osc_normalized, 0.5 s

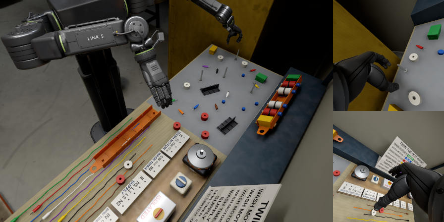R 574 13 1242, 0 0 -100, 100 0 0, 81, tips 13 -10 103, 18 89 104, 3 90 105, -11 90 102, -24 88 86. L 286 726 995, 0 1 -100, -33 -95 0, 52, tips 13 -8 105, 20 -72 106, 5 -72 105, -8 -34 56, -18 -33 50. Base. Camera 962 -238 1748, -50 35 -79, 57 82 1

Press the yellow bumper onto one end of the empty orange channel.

[0.000, 0.000, 0.000, 0.000, 0.000, 0.000, -1.00, 0.000, 0.000, 0.000, 0.000, 0.000, 0.000, 0.000, 0.000, 0.000, 0.000, 0.000, 0.000, 0.000, 0.000, 0.000, -0.392, -0.117, -0.134, -0.007, 0.005, -0.560, -0.28, 0.000, 0.000, 0.000, 0.000, 0.000, 0.000, 0.000, 0.000, 0.000, 0.000, 0.000, 0.000, 0.000, 0.000, 0.000, 0.000, 0.000, 0.000]
